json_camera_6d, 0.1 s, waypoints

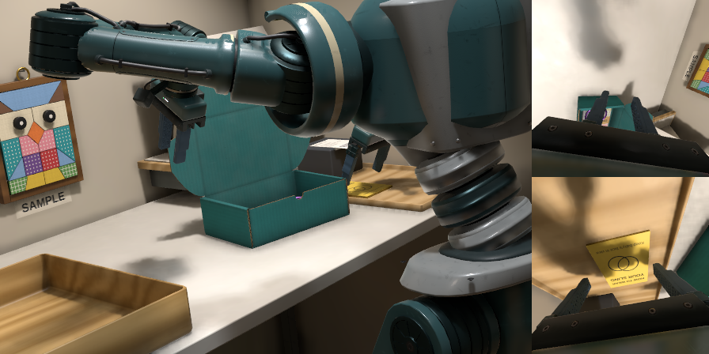R 213 -10 1880, -21 84 50, -67 25 -70, 110. L -167 -50 1511, -16 82 55, -60 -52 61, 40. Base. Camera 1273, -12 -97 -23
{"right": {"position": [0.213, -0.010, 1.880], "rotation": [0.715, 0.480, -0.508, -0.667, 0.253, -0.701], "gripper": 0.110}, "left": {"position": [-0.167, -0.050, 1.511], "rotation": [-0.787, 0.236, -0.570, -0.597, -0.525, 0.607], "gripper": 0.040}, "base": [0.000, 0.000, 0.000]}

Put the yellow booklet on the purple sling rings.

{"right": {"position": [0.214, -0.010, 1.880], "rotation": [0.720, 0.479, -0.502, -0.661, 0.254, -0.706], "gripper": 0.110}, "left": {"position": [-0.166, -0.049, 1.512], "rotation": [-0.781, 0.241, -0.576, -0.606, -0.516, 0.605], "gripper": 0.040}, "base": [0.000, 0.000, 0.000]}
